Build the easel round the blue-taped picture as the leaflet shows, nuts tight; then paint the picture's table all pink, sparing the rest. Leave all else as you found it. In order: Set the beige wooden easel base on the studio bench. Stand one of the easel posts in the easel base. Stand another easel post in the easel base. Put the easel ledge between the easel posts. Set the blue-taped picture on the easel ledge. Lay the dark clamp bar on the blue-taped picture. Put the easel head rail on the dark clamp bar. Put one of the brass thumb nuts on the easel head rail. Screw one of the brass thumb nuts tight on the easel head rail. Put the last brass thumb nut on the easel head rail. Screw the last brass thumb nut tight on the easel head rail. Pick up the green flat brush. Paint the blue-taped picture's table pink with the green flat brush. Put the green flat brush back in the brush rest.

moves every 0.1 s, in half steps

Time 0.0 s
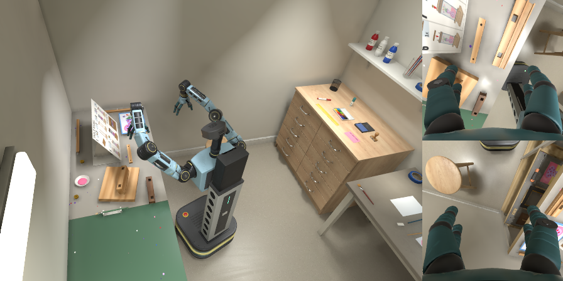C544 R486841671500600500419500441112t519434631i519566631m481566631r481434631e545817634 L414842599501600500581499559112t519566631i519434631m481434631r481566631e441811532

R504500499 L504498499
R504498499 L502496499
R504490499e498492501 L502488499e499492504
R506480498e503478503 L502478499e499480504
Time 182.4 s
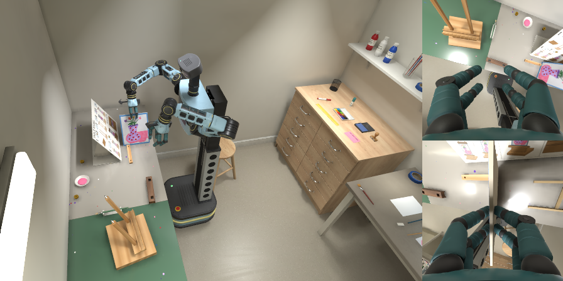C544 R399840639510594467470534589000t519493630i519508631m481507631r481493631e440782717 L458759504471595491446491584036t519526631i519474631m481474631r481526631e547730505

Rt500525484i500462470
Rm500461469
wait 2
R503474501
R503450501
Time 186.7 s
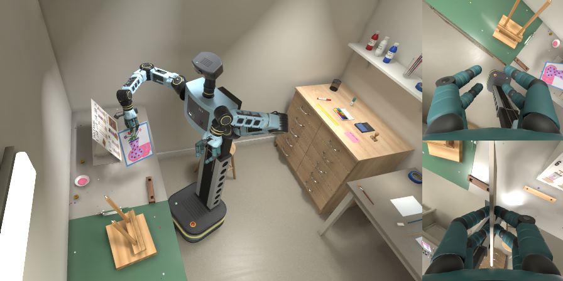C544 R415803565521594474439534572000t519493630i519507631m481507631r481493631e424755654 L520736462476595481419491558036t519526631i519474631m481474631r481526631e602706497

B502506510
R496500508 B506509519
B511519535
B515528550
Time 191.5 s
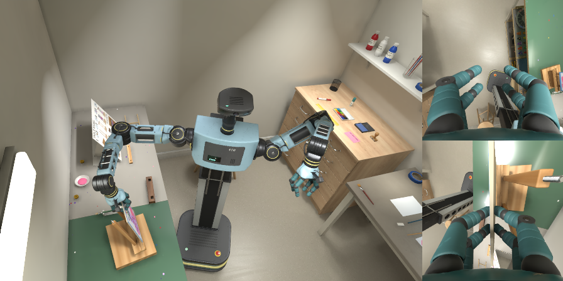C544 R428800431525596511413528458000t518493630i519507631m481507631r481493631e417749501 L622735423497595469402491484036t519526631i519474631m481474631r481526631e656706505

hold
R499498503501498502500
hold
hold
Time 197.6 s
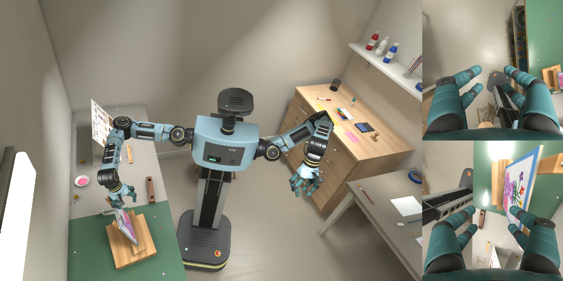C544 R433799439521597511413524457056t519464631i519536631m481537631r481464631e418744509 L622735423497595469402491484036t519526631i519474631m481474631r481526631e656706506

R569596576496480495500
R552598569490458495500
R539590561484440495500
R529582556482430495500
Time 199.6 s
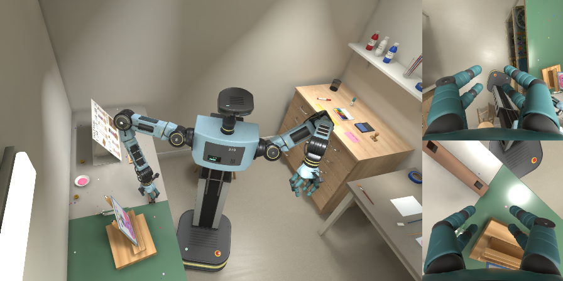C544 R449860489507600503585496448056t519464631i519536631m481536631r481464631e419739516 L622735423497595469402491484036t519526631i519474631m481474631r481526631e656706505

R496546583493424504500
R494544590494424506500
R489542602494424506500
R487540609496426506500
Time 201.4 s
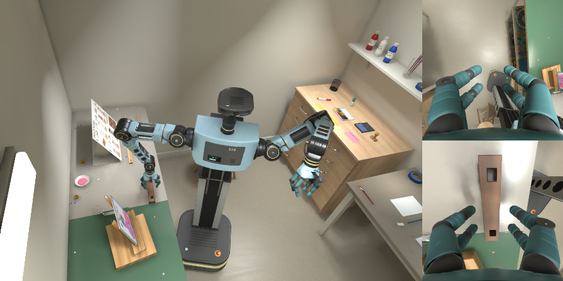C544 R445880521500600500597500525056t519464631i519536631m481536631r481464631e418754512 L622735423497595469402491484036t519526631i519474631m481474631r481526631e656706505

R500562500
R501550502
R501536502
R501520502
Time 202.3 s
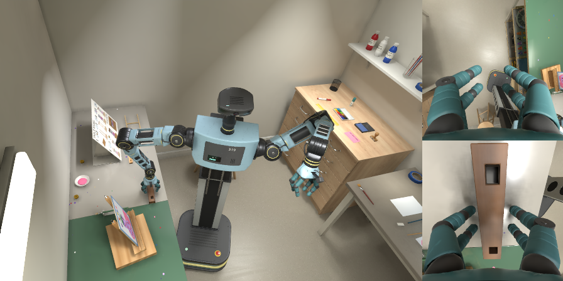C544 R445891521500600501597500525054t519465631i519535631m481536631r481465631e420765508 L622735423497595469402491484036t519526631i519474631m481474631r481526631e656706505

Rt500512500i500488500m500488500r500512500
Ri500492500
Rt500508498i500488497m500488497r500512497
Rt500518493i500472489m500473489r500527489
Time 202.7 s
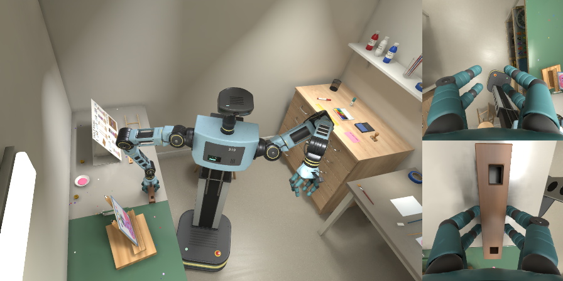C544 R444891521500600501597500525035t519475631i519527631m481526631r481474631e420765508 L622735423497595469402491484036t519526631i519474631m481474631r481526631e656706505

Rt500528487i500458478m500460479r500540479
Rt500528487i500457476m500459477r500541477
Rr500540478
Rm500459477
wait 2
R501470502
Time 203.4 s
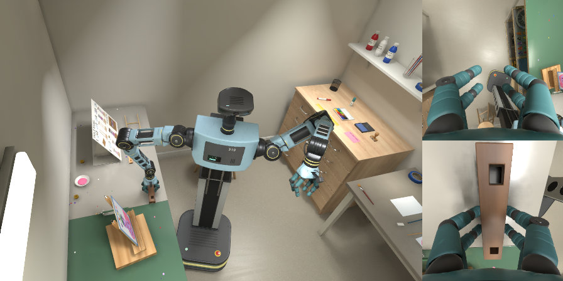C544 R444891521500600501597500525033t519477630i519526631m481525631r481476630e420765508 L622735423497595469402491484036t519526631i519474631m481474631r481526631e656706505

R500438500500502500500
R499412490500514500500
R496406476499528498500
R495414459501546497500
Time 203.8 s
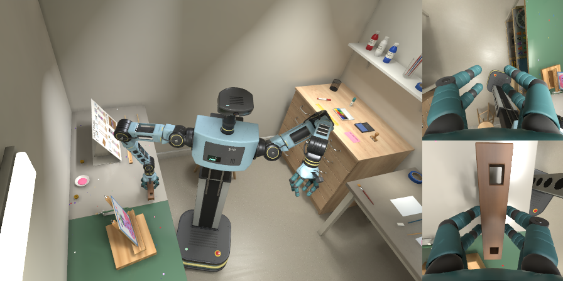C544 R444878519500600501598500518033t519477630i519526631m481525631r481476630e418751513 L622735423497595469402491484036t519526631i519474631m481474631r481526631e656706505

R492426444503560495500
R492432435504570494500
R490430432504572494500
R490426430504572494500e515426508
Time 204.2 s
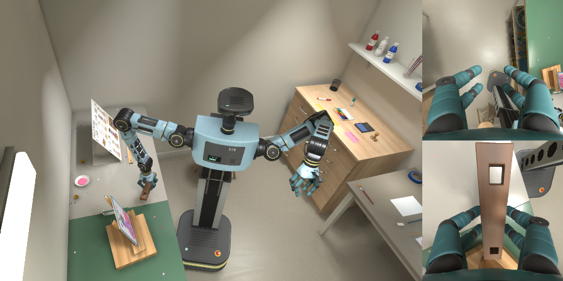C544 R443865509503600503598497478033t519477630i519526631m481525631r481476630e419737515 L622735423497595469402491484036t519526631i519474631m481474631r481526631e656706505

R490422430505572496500e518428498
R490418430505574496500
R490416432505574496500
R490414430508574498500
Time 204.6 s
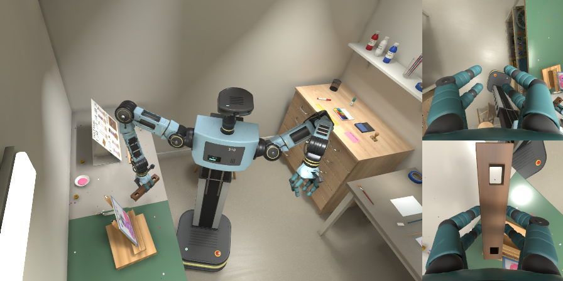C544 R441851497507600504578497438033t519477630i519526631m481525631r481476630e423723514 L622735423497595469402491484036t519526631i519474631m481474631r481526631e656706505

R489414428508572498500e531434498
R489412428508572498500
R489412428508572498500
R487410428510574497500
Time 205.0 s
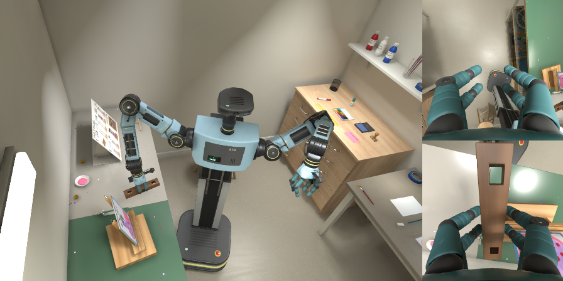C544 R438835484510599506543501410033t519477630i519526631m481525631r481476630e429712515 L622735423497595469402491484036t519526631i519474631m481474631r481526631e656706505

R487410427511574496500
R484410425511572496500
R484410425512572498500
R482410424512572498500
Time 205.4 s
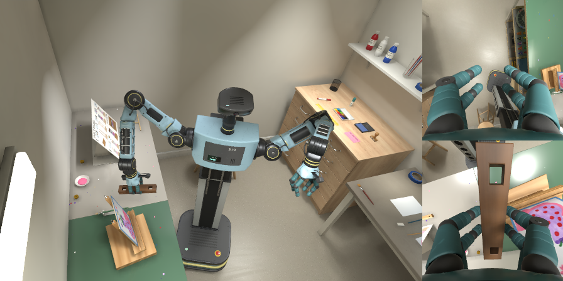C544 R436819471514599508500508400033t519477630i519526631m481525631r481476630e432709518 L622735423497595469402491484036t519526631i519474631m481474631r481526631e656706505

R481412422513574500500
R478412421513574500500e500492475
R474414420515572499500e499492465
R471416419515572499500e498494454
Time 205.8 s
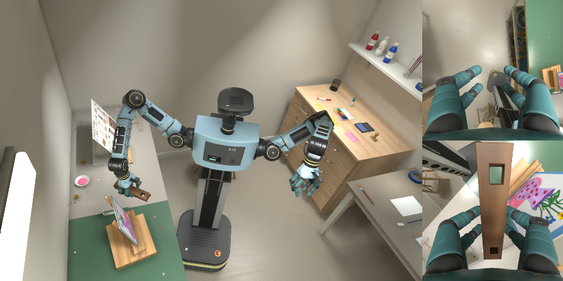C544 R432803457518598509457516411033t519477630i519526631m481525631r481476630e432707515 L622735423497595469402491484036t519526631i519474631m481474631r481526631e656706505

R469420418515572501500t499526489e495496447
R463426413515572501500
R456432411517570501500e485518433
R441446403513558502500
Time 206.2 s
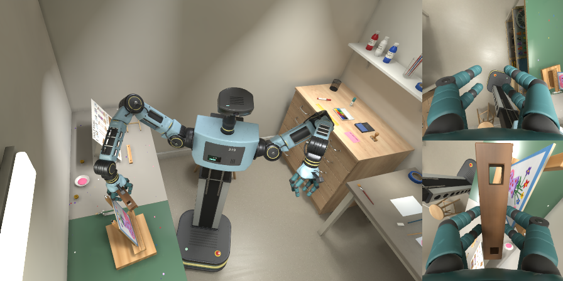C544 R425790441522597511423524440033t519477630i519526631m481525631r481476630e431707504 L622735423497595469402491484036t519526631i519474631m481474631r481526631e656706505

R430460403511544503500
R434484419505526503500
R445504442
R467510471498504501500
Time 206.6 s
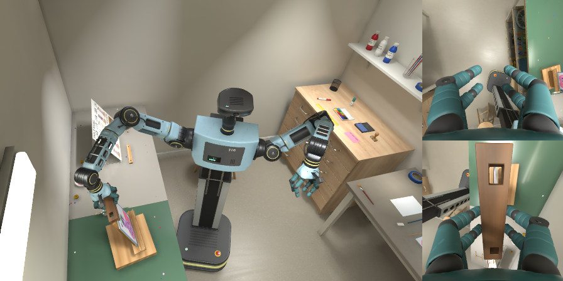C544 R414786426524596512413527458033t519477630i519526631m481525631r481476630e429713489 L622736423497595469402491484036t519526631i519474631m481474631r481526631e656706506

hold
hold
hold
hold
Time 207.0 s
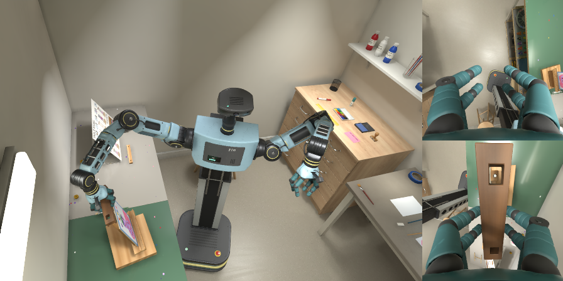C544 R412787425524597511413526458033t519477630i519526631m481525631r481476630e429715487 L622735423497595469402491484036t519526631i519474631m481474631r481526631e656706506

R503512503499498503500
R506526504
R506534506501496502500
R509534508
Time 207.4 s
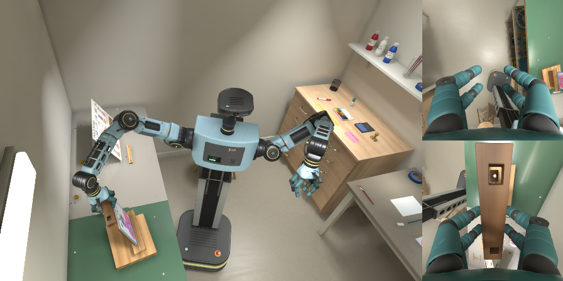C544 R413790425522597512413525457033t519477630i519526631m481525631r481476630e428716487 L622736423497595469402491484036t519526631i519474631m481474631r481526631e656706506

R506522506
hold
hold
hold
Rt500527488i500458477
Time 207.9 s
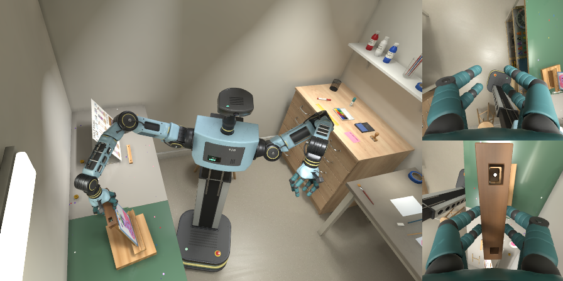C544 R413794425522597512413525457033t519477630i519526631m481525631r481476630e428716487 L622735423497595469402491484036t519526631i519474631m481474631r481526631e656706506

R503502503
R504508505
R506510504
R506512504
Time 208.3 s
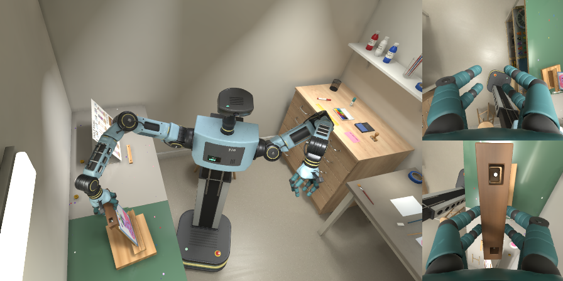C544 R414795426522597512413525457033t519477630i519526631m481525631r481476630e427717487 L622735423497595469402491484036t519526631i519474631m481474631r481526631e656706506

R505510503
R505512503
R506510504
R506510504
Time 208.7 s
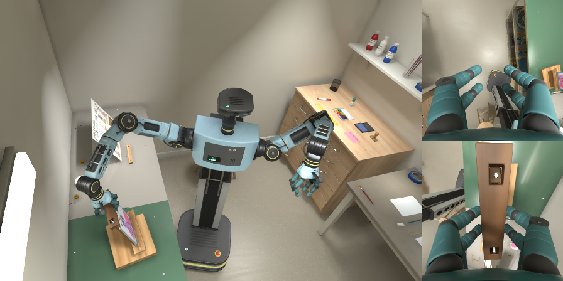C544 R414798426522597512413525457033t519477630i519526631m481525631r481476630e427718487 L622735423497595469402491484036t519526631i519474631m481474631r481526631e656706506

R504510505
R504510505
R504512505
R505512503
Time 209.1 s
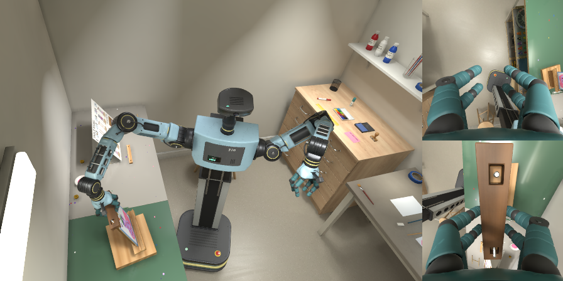C544 R415800426522597512413525457033t519477630i519526631m481525631r481476630e427718487 L622735423497595469402491484036t519526631i519474631m481474631r481526631e656706506

R505512503
R505510503
R506510504
R506510504
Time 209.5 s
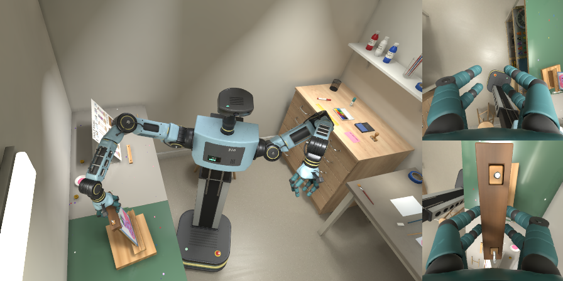C544 R416802426522597512413525457033t519477630i519526631m481525631r481476630e426719487 L622735423497595469402491484036t519526631i519474631m481474631r481526631e656706506

R504510505
R504510505
R504512505
R506512504
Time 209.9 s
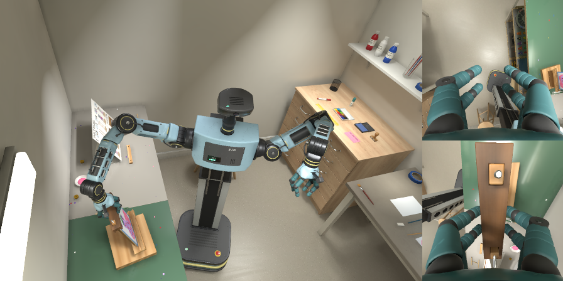C544 R416804427522597512413525457033t519477630i519526631m481525631r481476630e426720487 L622735423497595469402491484036t519526631i519474631m481474631r481526631e656706506

R505512503
R501498502
hold
hold
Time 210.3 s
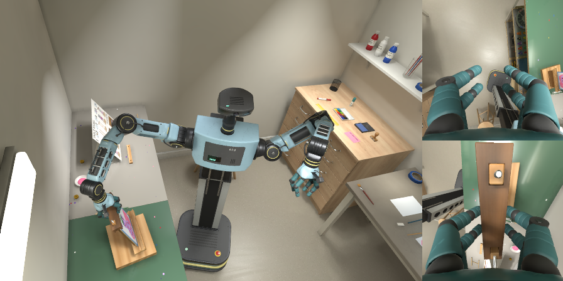C544 R416804427522597512413525457033t519477630i519526631m481525631r481476630e426720487 L622736423497595469402491484036t519526631i519474631m481474631r481526631e656706505

hold
hold
Rt500523490i500463482m500464482r500535483
Rt500510497i500483495m500483495r500516495
Rt500499500i500501500m500501500r500499500
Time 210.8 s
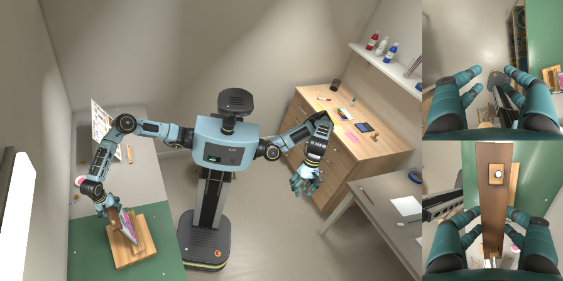C544 R416804427522597512413525457034t519476630i519526631m481526631r481475630e426720487 L622735423497595469402491484036t519526631i519474631m481474631r481526631e656706506

Rt500497500i500503500m500503500r500497500
Rt500496500i500504500m500504500r500496500
Rt500491501i500508500m500508500r500491500
Rt500491501i500508500m500508500
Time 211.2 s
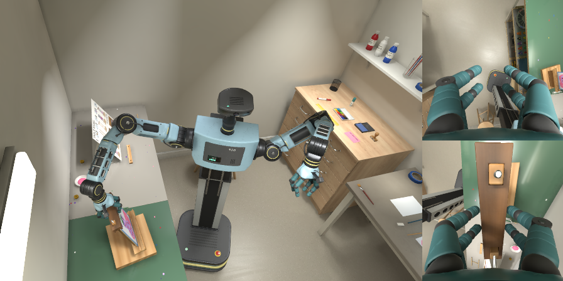C544 R416804427522597512413525457047t519469631i519532631m481532631r481469631e426720487 L622735423497595469402491484036t519526631i519474631m481474631r481526631e656706506

Rt500494501i500505500m500505500
hold
hold
Rr500499501
hold
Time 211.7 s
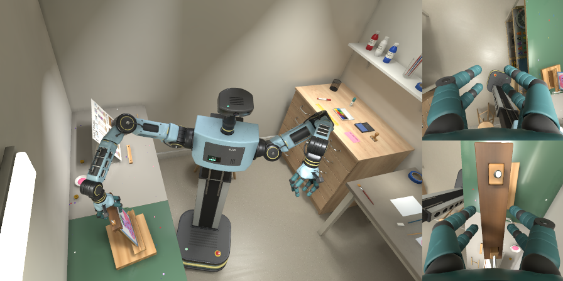C544 R416804427522597512413525457054t519465631i519535631m481535631r481465631e426720487 L622735423497595469402491484036t519526631i519474631m481474631r481526631e656706506

hold
R496472499
R488440495
R480414492
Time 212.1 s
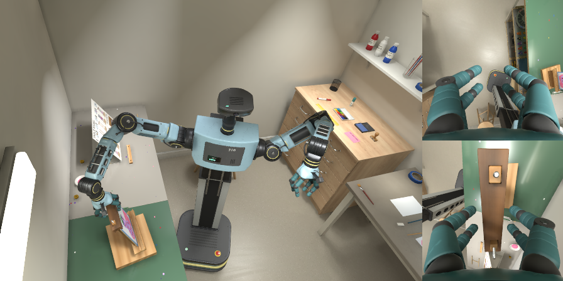C544 R414798426522597512413525457054t519465631i519535631m481535631r481464631e426719487 L622735423497595469402491484036t519526631i519474631m481474631r481526631e656706506

R480408492
R485432494e513480494
R493464498
hold
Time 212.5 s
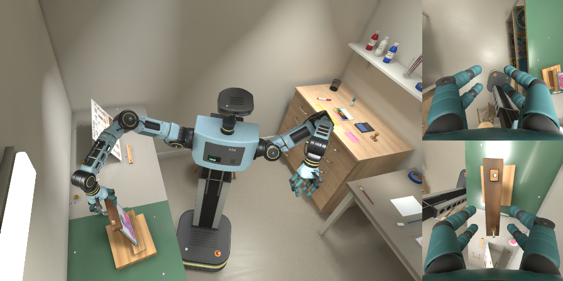C544 R412788425522597512413525457054t519465631i519535631m481535631r481464631e428716487 L622735423497595469402491484036t519526631i519474631m481474631r481526631e656706506

R501498502
hold
hold
R501490504e500492500 L501492504e499492498
R503476503e500478500 L503476503e499478498
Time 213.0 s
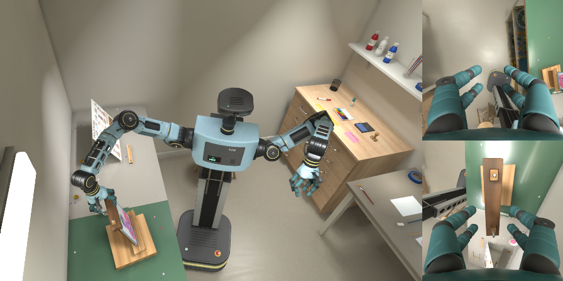C544 R412787425522597512413525457054t519465631i519535631m481535631r481464631e428715487 L622735423497595469402491484036t519526631i519474631m481474631r481526631e656706506

R503462501e500464500 L503462503e499462498
R501458502e499458498 L501458504e500456500
R501466502e499466498 L501468502e500464500
hold
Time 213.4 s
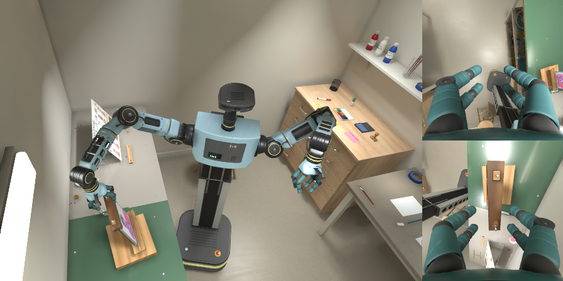C544 R412781425522597512413525457054t519465631i519535631m481535631r481464631e428709487 L622729423497595469402491484036t519526631i519474631m481474631r481526631e656699506

hold
hold
hold
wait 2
R501498504 B499500498
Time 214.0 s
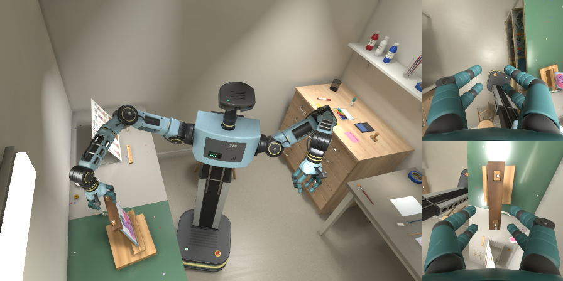C544 R412780424522597512413525457054t519465631i519535631m481535631r481464631e428708487 L622728423497595469402491484036t519526631i519474631m481474631r481526631e656698506

B494498489
B485495476
B476493462
B468491450
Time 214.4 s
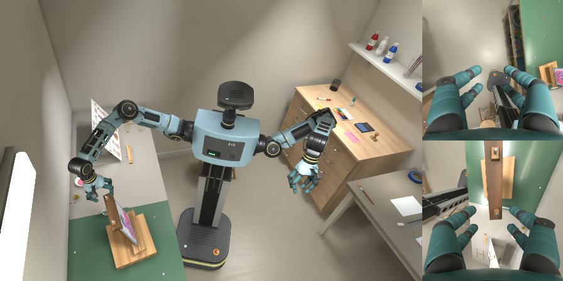C544 R406780438523597511411525463054t519465631i519535631m481535631r481464631e425708501 L615729422494595470401491490036t519526631i519474631m481474631r481526631e655699505

B462490440
B457489432
B454489427
B454488426
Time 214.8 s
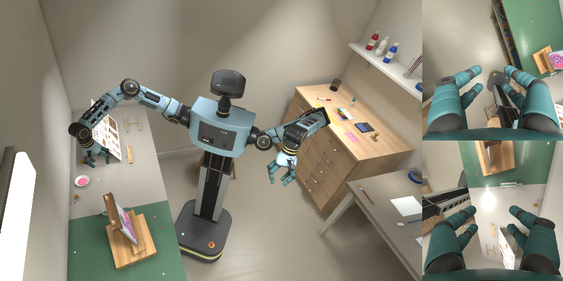C544 R390780488525597506405525481054t519465631i519535631m481535631r481464631e423708544 L593728431489595471401492510036t519526631i519474631m481474631r481526631e648699502

B455488427
B457489431
B461490438
B467491448
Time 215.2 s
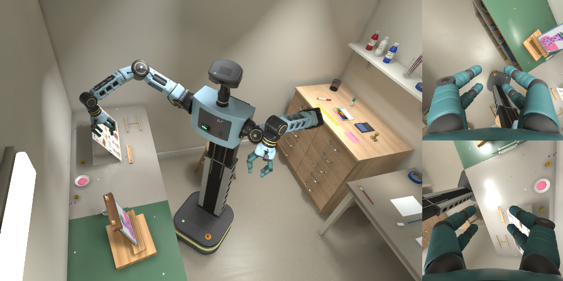C544 R386780539525597500403525500054t519465631i519535631m481535631r481464631e429708587 L572728443483595474405492530036t519526631i519474631m481474631r481526631e641698500

B475493460
L504502494 B484496473
B492498487
hold
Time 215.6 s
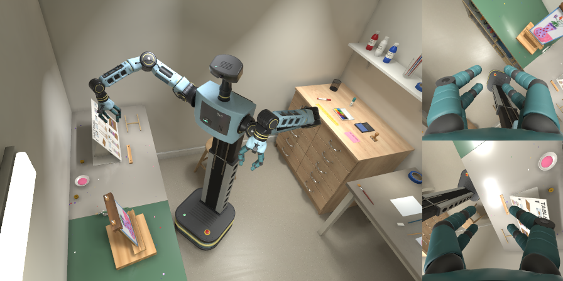C544 R388780562525597498404525509054t519465631i519535631m481535631r481464631e434708605 L565728449481595475408491538036t519526631i519474631m481474631r481526631e638699500

hold
hold
hold
hold
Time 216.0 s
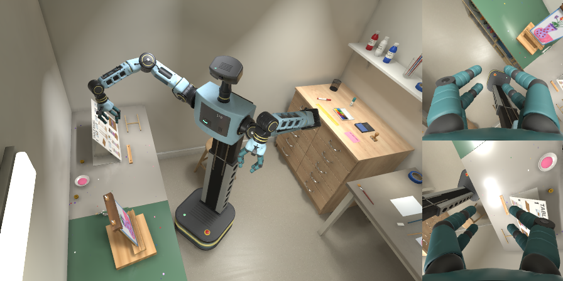C544 R387780560525597499404525509054t519465631i519535631m481535631r481464631e434708605 L565728447481595476408491538036t519526631i519474631m481474631r481526631e638698500

hold
hold
hold
hold
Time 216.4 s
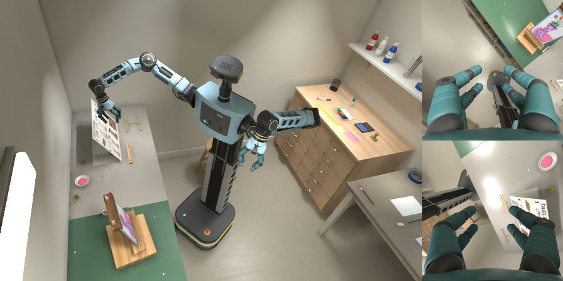C544 R387780561525597498404525509054t519465631i519535631m481535631r481464631e434708605 L565728448481595476408491538036t519526631i519474631m481474631r481526631e638698500

hold
hold
R506524519499496503500t500504500i500496500m500496500r500504500
R507552535498490507500t500505500i500495500m500495500r500505500
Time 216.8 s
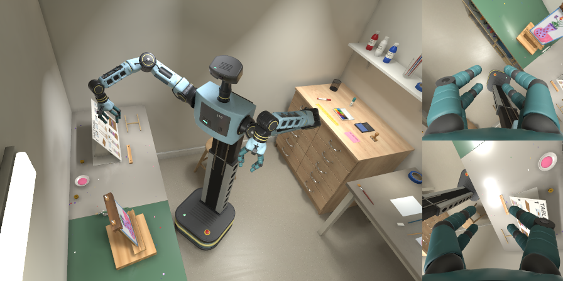C544 R387781561525597499403525508053t519466631i519535631m481535631r481465631e434708605 L565728448481595476408491538036t519526631i519474631m481474631r481526631e638699500

R508586552497482511500t500505500i500495500m500495500r500505500
R509606560495476516500t500505500i500495500m500495500r500505500e506526551
R512620563495470518500t500504500i500495500m500495500r500505500
R515624565496468520500t500508499i500489498m500488498r500512498
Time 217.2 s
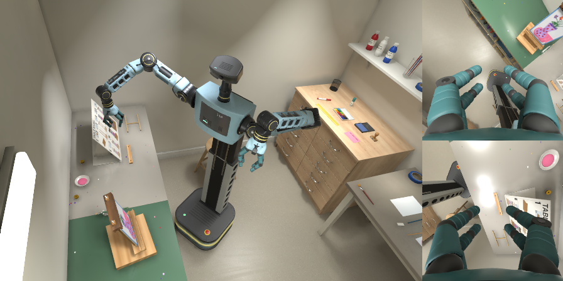C544 R388799571517599499402517495041t519472631i519529631m481529631r481471631e435713614 L565728448481595476408491538036t519526631i519474631m481474631r481526631e638698500

R516626562499468521500t500501500i500497500m500498500r500503500
R517628558499468521500e499528521
R518628555500472519500e493534511
R517630553499476515500r500498500e488548508
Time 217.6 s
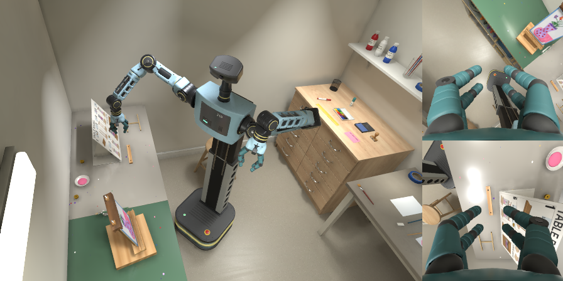C544 R390822581505600500403504475036t519474631i519525631m481526631r481475631e434719619 L565728448481595476408491538036t519526631i519474631m481474631r481526631e638698500

R516632549499486511500i500501500
R514632548
R513632546
R514634544501500502500
